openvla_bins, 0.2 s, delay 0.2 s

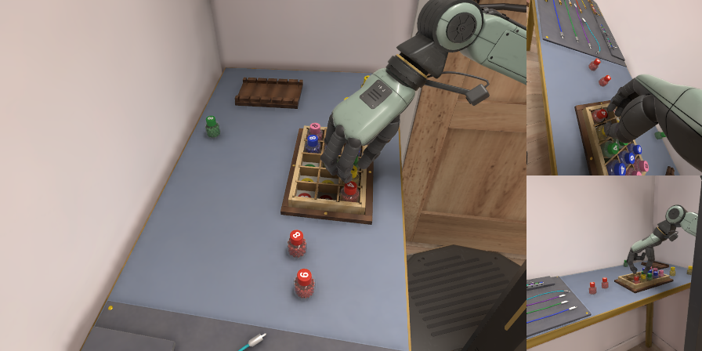R 159 -17 692, -5 63 77, -86 36 -35, 26, tips 20 33 148, 31 79 150, 8 78 150, -14 49 79. Base. Camera 574, -8 -70 -71

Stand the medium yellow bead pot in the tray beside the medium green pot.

136 107 148 128 128 128 58 128 128 128 128 128 128 128 128 128 128 128 128 128 128 128
